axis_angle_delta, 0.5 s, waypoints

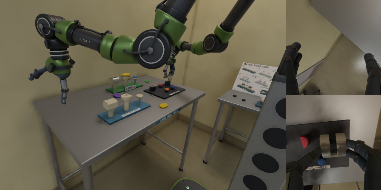R 564 -340 950, 0 -2 -100, 1 -100 2, 45, tips 0 -31 145, 12 31 147, -12 31 147. L 572 487 1019, 49 27 -83, -73 -39 -56, 126, tips 0 75 145, 12 -74 147, -12 -74 147. Base. Camera -66 633 1240, 62 -68 -38, -72 -69 6

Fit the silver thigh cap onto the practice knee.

right position: -3.2 19.4 3.5; rotation: -0.06 0.99 0.13 0.1; gripper: 3.1; thumb: 0.0 2.1 -0.6; index: 0.0 -1.9 -0.5; middle: 0.0 -1.9 -0.5
left position: 0.0 0.1 0.0
base: 0.0 0.0 0.0
